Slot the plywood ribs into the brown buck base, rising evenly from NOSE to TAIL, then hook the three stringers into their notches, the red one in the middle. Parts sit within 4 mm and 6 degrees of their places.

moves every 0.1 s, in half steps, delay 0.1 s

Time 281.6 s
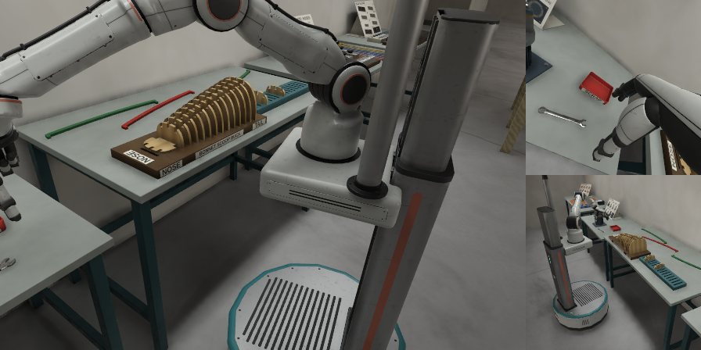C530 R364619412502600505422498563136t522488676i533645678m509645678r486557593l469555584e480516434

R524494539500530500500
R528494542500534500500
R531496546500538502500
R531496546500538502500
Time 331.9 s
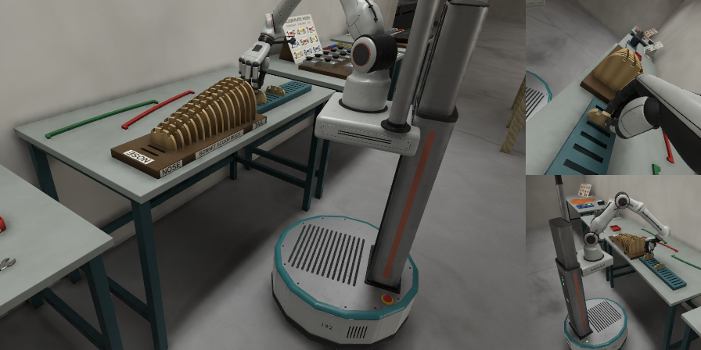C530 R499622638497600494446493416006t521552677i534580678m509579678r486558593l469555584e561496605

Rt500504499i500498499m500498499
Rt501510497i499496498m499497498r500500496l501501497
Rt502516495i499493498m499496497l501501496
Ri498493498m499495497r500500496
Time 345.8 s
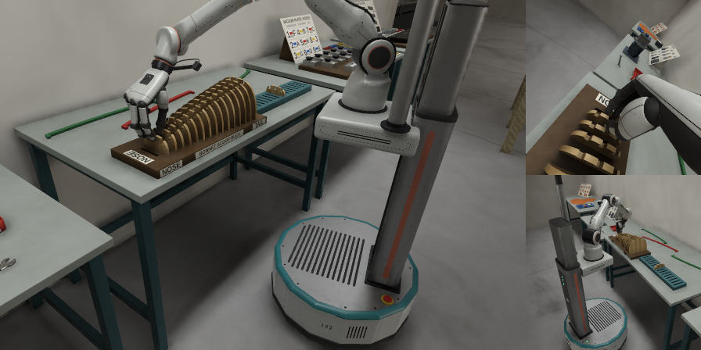C530 R421623514503600498445500416016t522547676i534584678m509584678r486560582l469558574e523509551

R528442539t500495501l500499505
R539448560t500502500r500500505l501499503
R550456573500500498500t500505500r500500503l501500502
R557464583r500500503l501500502
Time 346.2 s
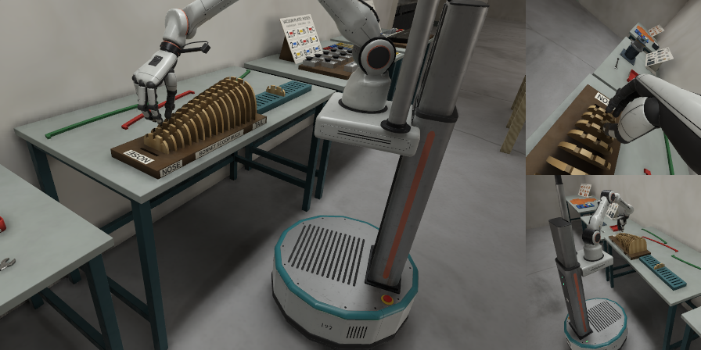C530 R427611524502600498445499416023t521542677i534586678m509586678r486558590l469556580e530500555

R561468589t500503500l500500502
R561470589r500500502l500500503
R559472589
R561472589502500498500
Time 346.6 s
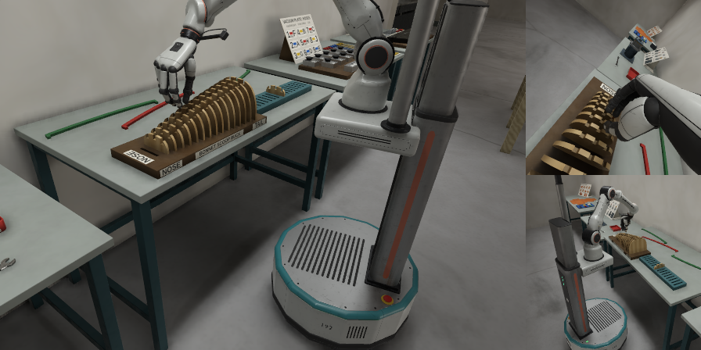C530 R441603545501600498445499416019t521546677i534586678m509587678r486558593l469556584e543489564

R561474589
R561474591
R561476591
R561476589
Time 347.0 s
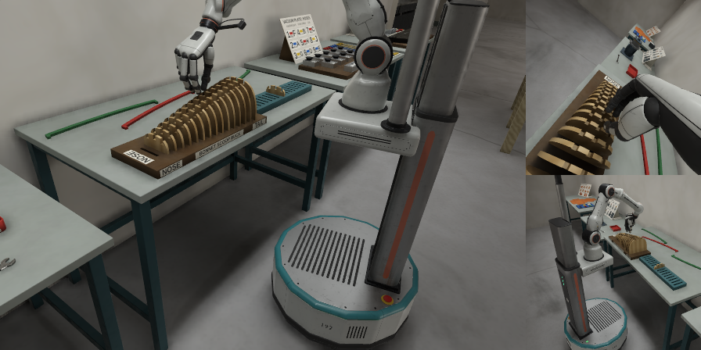C530 R452599563501600498445499417019t521546677i534586678m509587678r486558594l469556584e551485568

R561478589
R561478591
R561478591
R561480591
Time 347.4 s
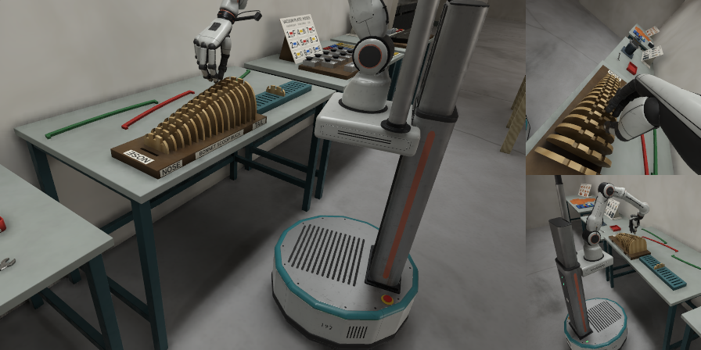C530 R465594582500600498445499417019t521546677i534586678m509587678r486558594l469556584e559482573

R561482593
R561490591
R561498591
R563508591
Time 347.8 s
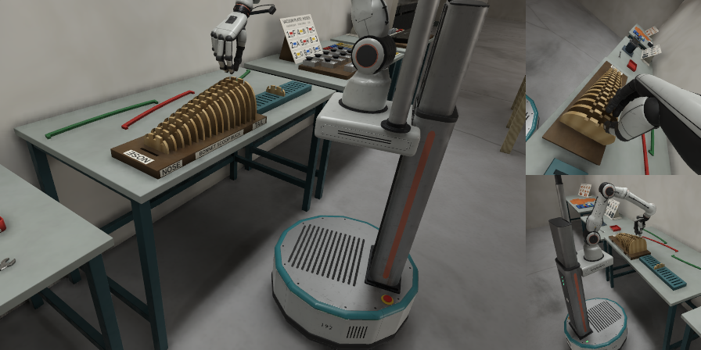C530 R479591605500600498445499417019t521546677i534586678m509587678r486558594l469556584e565481579

R561520589502502498500
R559528587
R559534589
R559536587
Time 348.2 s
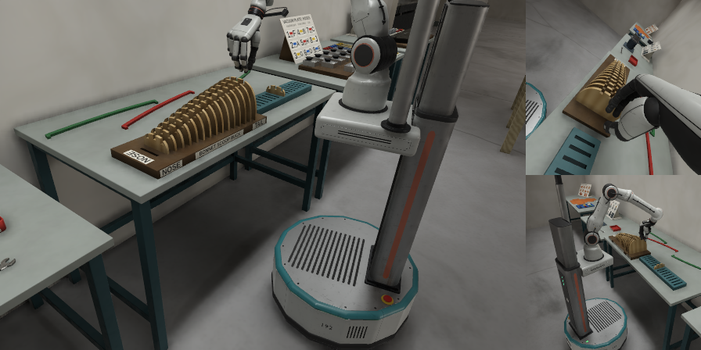C530 R492596624500600498444499417019t521546677i534586678m509587678r486558594l469556584e566484588

R559538587
R557536585
R559536585
R559536585
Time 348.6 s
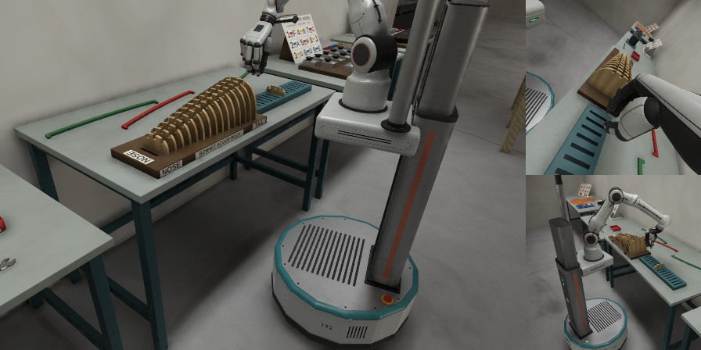C530 R503604641500600498444499417019t521546677i534586678m509587678r486558594l469556584e566488597

R557536583
R555538583
R557538581
R550540571
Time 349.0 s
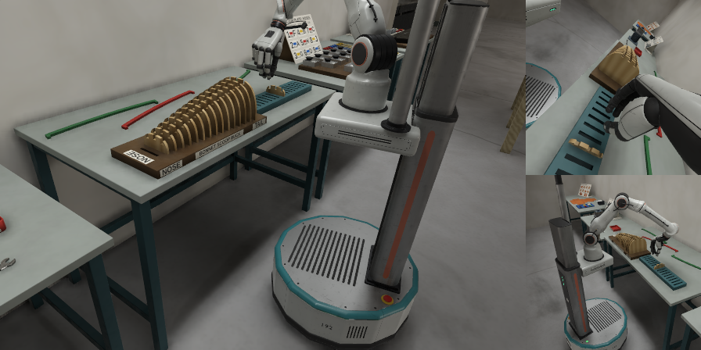C530 R515612660500600498444499417019t521546677i534586678m509587678r486558594l469556584e568496609

R539540558
R526538539
R515534521
R506524506
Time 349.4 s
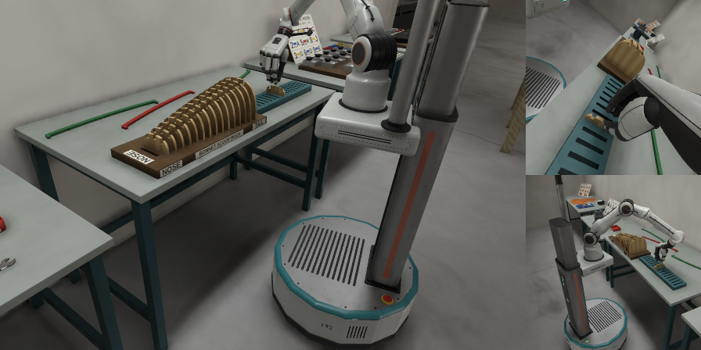C530 R522622672501600498444499417019t521546677i534586678m509587678r486558594l469556584e569506621

R502510500
hold
hold
hold
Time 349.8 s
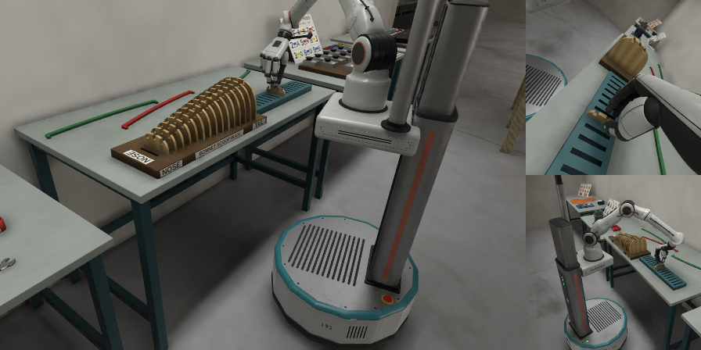C530 R523623673501600499444500417019t521546677i534586678m509587678r486558594l469556584e569507621

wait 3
R500500494
hold
R500498496
hold
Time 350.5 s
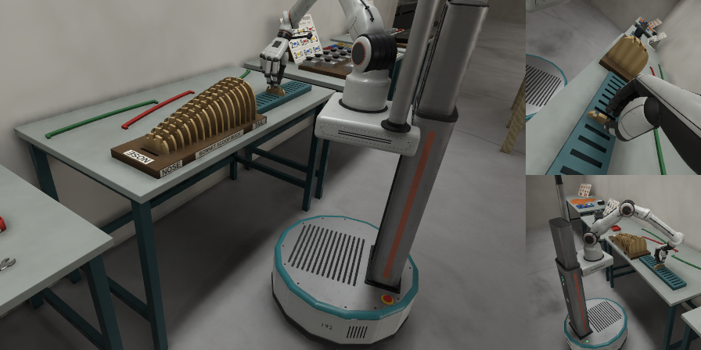C530 R522623672501600499444500417019t521546677i534586678m509587678r486558594l469556584e569506621

hold
R502508496500500502500
R502520496502500504500t500504500i500496500m500497500
R502524496t500506500i500494500m500495500
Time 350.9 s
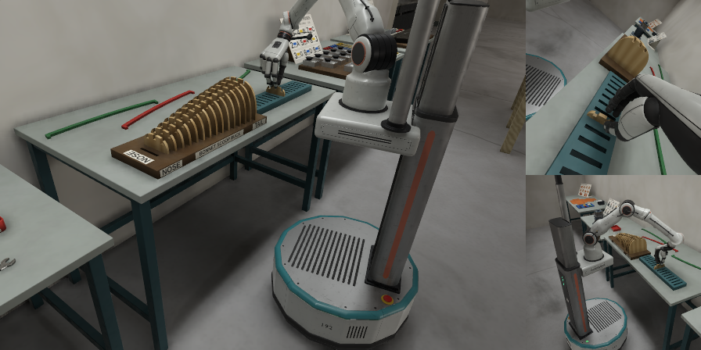C530 R522625672500600499444499417019t521546677i534586678m509586678r486558594l469556584e569507621

R502518496t500506500i500494500m500495500
R502508498t500506500i500494500m500495500
R500500498t500505500i500494500m500495500
Rt500501500i500498500m500495500
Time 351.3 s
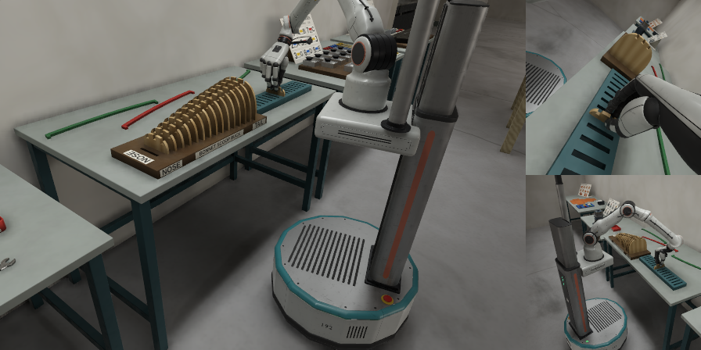C530 R522628672499600500444499417005t521553677i534579679m509580678r486558594l469556584e569508622

Rt500504499i499497499m500499500
Rt501510497i499495498m499497498r500500498l501500498
Rt502516495i498492497m499496497r500500496l501501496
R502498498t502517494i498491497m499494497
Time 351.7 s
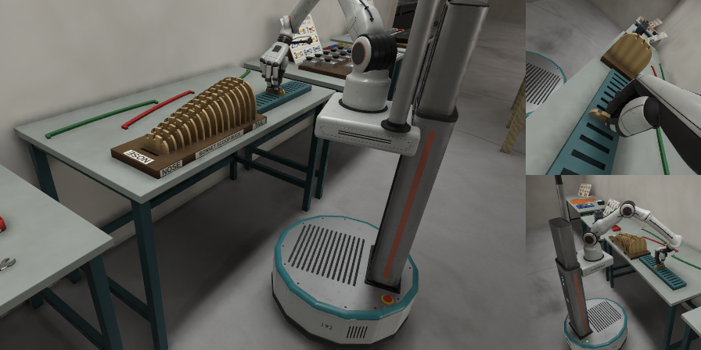C530 R522628672499600500444499417003t521554677i534578679m509579678r486558592l470556582e569508622

R502494498t502517494i498491497m500493497r500500496l501501496
R504488498r500500496l501501497
R504486498i498490497r500500496l500501497
R502486498r499501496l500500497
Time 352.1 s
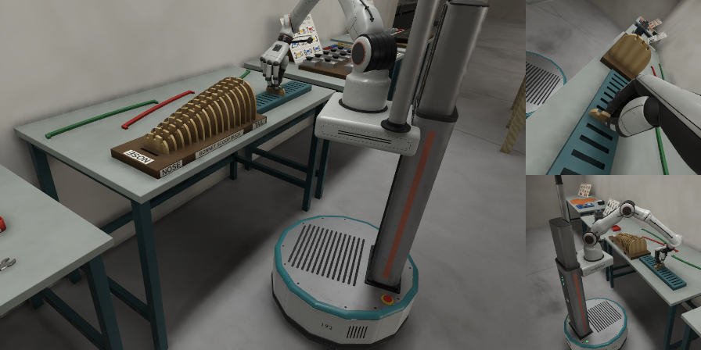C530 R523627672499600500444499417002t521555677i534578679m509579678r486558587l470557578e569507621

R500488498t501516495i498490496r499501496l500501497
R500488498
R502486498r500501496l500501497
R502486498
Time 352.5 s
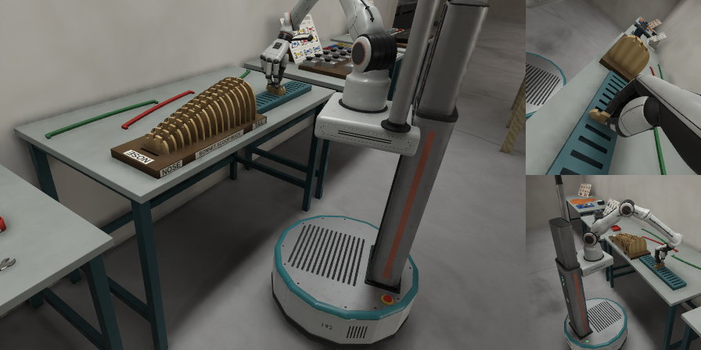C530 R522625671499600500444499417002t521554677i534577678m509578678r486558583l469559575e569506621

R502488498
R502488498i498492497r500502498l500501499
hold
hold
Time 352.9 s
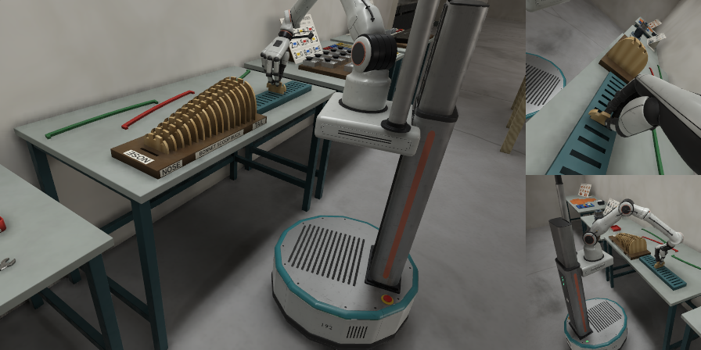C530 R523622672499600500444499417002t521554677i534577678m509579678r486560580l469560573e570505620

hold
R500492498
R500486498
R500476498
R502468498
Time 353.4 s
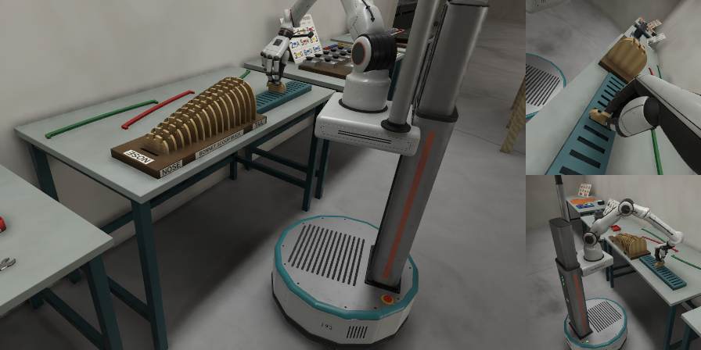C530 R523621672499600500444499417002t521554677i534577678m509579678r486560579l469560572e570504619

R500456496
R498448494
R491448480
R480452465
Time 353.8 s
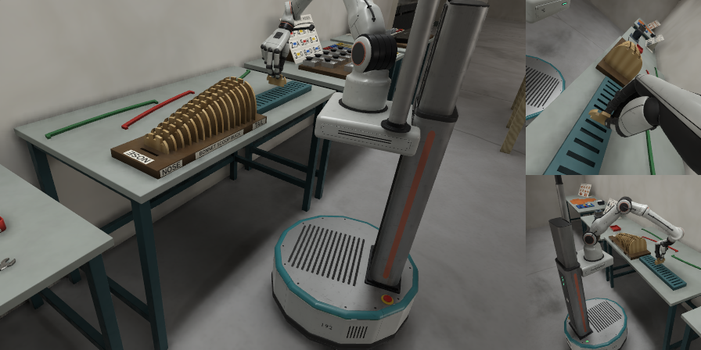C530 R522612671499600500444499417002t521554677i534577678m509579678r486560579l469560572e571501616

R465456446
R454458430
R450460421500500498500
R447460417
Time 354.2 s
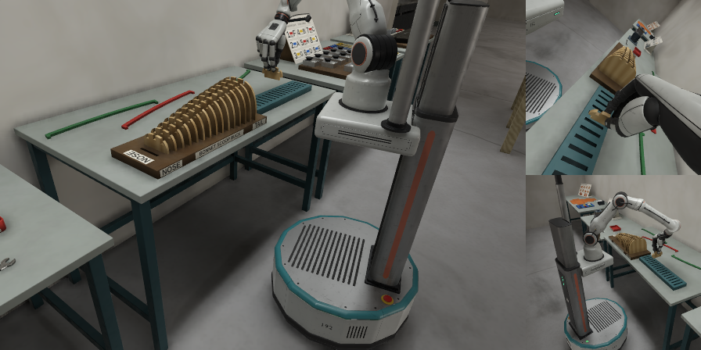C530 R515602660499600500444500417002t521554677i534577678m509579678r486560579l469560572e570493607

R445458413500500500500
R445458413
R445460415
R445462417
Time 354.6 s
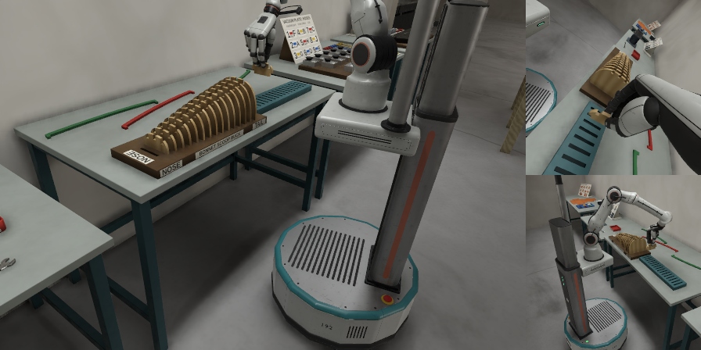C530 R502593639501600501444502417002t521554677i534577678m509579678r486560579l469560572e569484591

R443460413500500502500t503516495r499501500
R445460413
R445460415
R445464417
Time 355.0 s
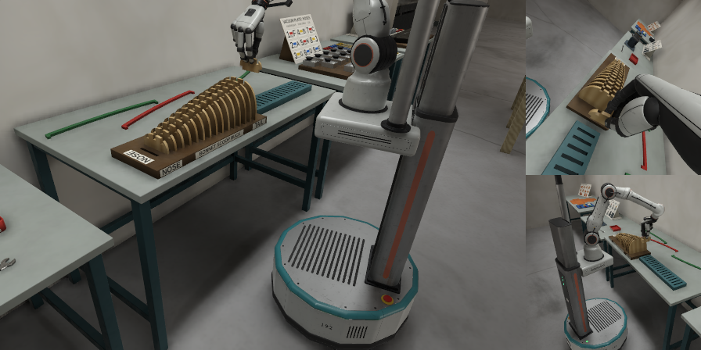C530 R489585620501600502444503417002t521554677i534577678m509579678r485561580l469560572e570480580

R443472413
R443482411500500502500
R443496411
R443506413500500502500
